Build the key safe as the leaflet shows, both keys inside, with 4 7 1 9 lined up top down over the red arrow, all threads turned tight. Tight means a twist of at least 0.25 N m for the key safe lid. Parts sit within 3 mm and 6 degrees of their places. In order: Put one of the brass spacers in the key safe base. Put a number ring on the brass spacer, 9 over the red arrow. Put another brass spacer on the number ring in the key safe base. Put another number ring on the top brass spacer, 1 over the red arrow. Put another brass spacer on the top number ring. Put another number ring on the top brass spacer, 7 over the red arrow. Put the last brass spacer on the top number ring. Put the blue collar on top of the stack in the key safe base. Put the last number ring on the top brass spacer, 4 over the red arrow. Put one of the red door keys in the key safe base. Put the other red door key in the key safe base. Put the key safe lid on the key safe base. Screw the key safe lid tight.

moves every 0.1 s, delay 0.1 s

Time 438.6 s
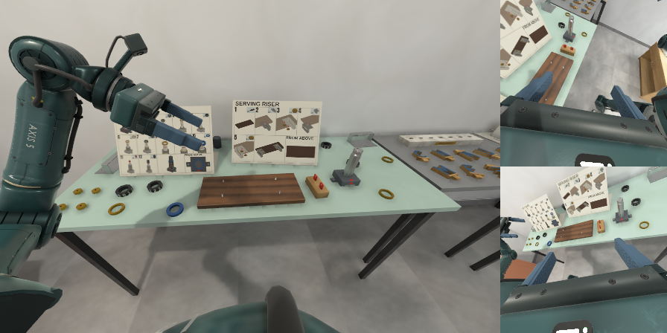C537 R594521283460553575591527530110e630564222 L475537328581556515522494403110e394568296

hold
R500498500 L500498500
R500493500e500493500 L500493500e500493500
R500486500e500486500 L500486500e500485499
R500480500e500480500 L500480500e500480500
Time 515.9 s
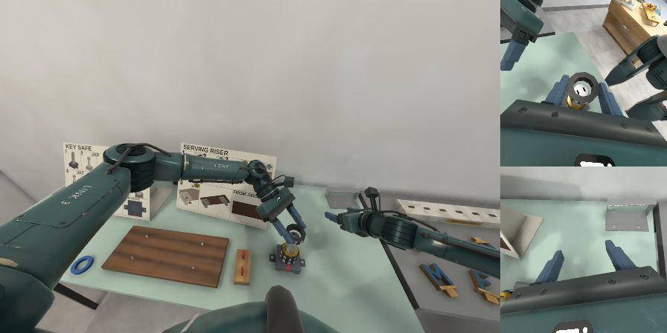C537 R579622345487564575599499517078e628559248 L534610315556560443429499430054e438552319

L500512500
L500519501
L500525500
L500527500
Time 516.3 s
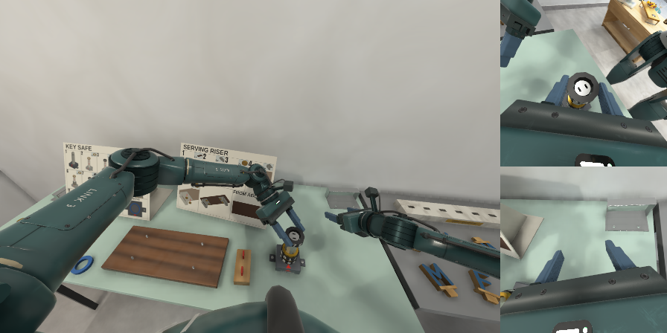C537 R579622345487564575599499517078e628559248 L534616315555560442428499431054e440555318

L500529499
L500528499
L500520499
L500511499
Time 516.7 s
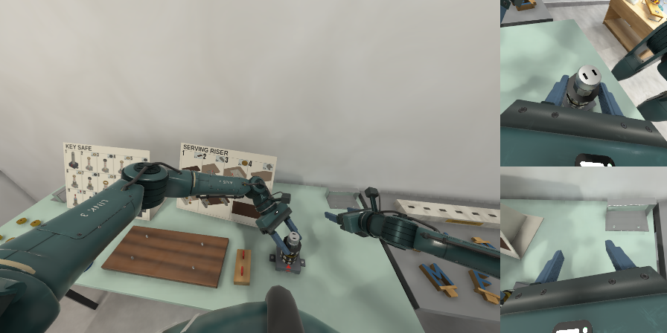C537 R579622345487564575599499517078e628559248 L534628315555560442428500431054e442563316

L500504499
hold
hold
R500493500 L500502499500500501524
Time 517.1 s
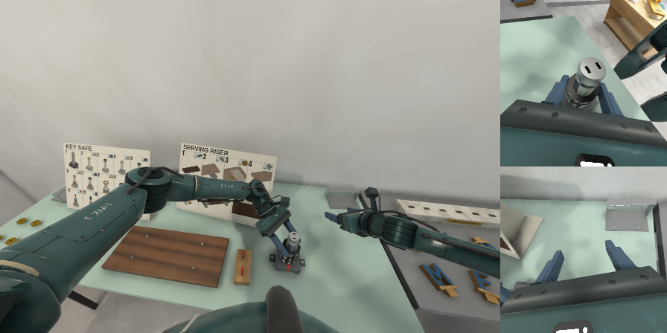C537 R579622345487564575599499517078e628559248 L534630316556560442428500431054e443565316

R500482500500500501500 L499502499
R500468501 L498498502499499500500
R500461501 L494495507500497500500
R500466501 L488491514500493500500e485490503
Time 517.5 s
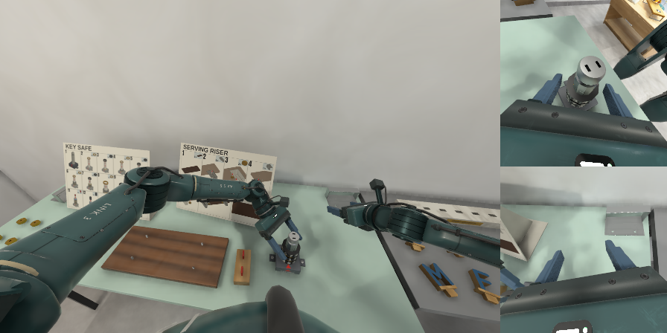C537 R579612345487564576599500517078e629555247 L533630316556560443429499430078e443565316

R500477501 L484488519500491500500
R500489500 L480488520500490500500
R500496500 L476488518500488500494
L467492512500486500500
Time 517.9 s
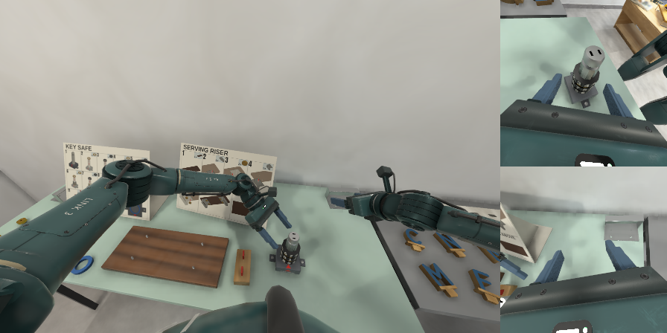C537 R579603345487564575599500517078e630550246 L525625324564560451440500420078e434561317

L459496505500485501500
L453499499500484501500
L449500497500483500500e445488477
L448501495500483500500
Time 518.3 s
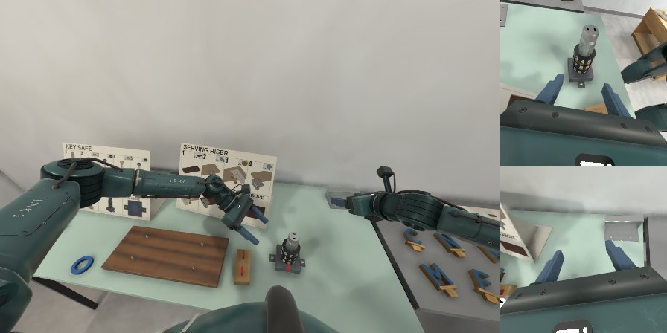C537 R579603345487564575599500517078e630550246 L507624326573561468460499408072e412556312

L448501496500483500500
L447502496500483500500
L447502495500483500500
L448501496499483501500
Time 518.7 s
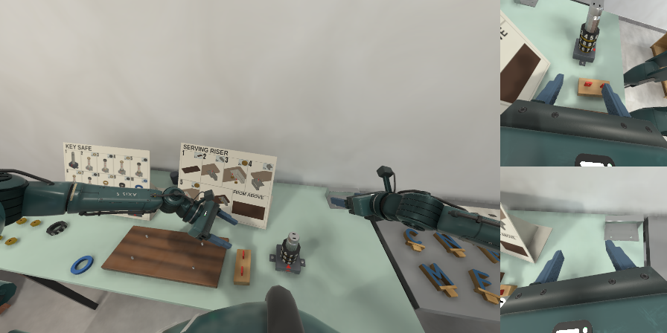C537 R579603345487564576599500517078e630550246 L484624324579560489486500401072e389552297

L446501496499482501500
L447502496500483500500
L447502496500483500500
L446501496500483501500
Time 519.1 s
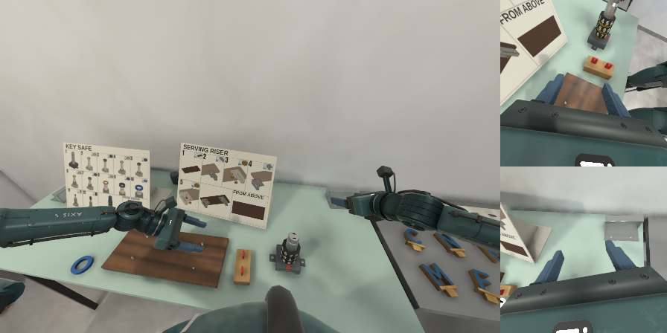C537 R579603345487564576599500517078e630550246 L460625323579560510513499401072e374549276

L445501496500483501500
L446501496500483500500
L446502496500483500500
Re500499500 L446502496500482501500e495490463
